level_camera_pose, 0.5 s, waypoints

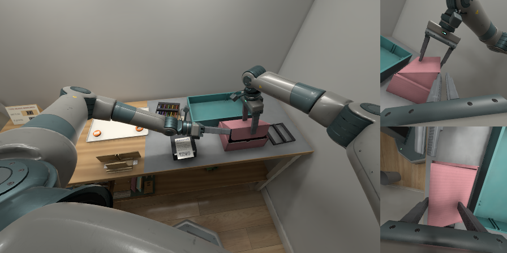R 294 601 486, 18 97 -14, -13 16 98, 90. L 166 566 421, 99 14 0, 9 -70 -71, 13. Base. Head 21 51. Camera 729, 0 78 62, 100 0 0
R573650372518597486487516598090 L542642355599514500509430429013 B500500500 E500500

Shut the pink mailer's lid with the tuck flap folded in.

R573652371516599496486506599085 L537638356595530502520443421013 E499500
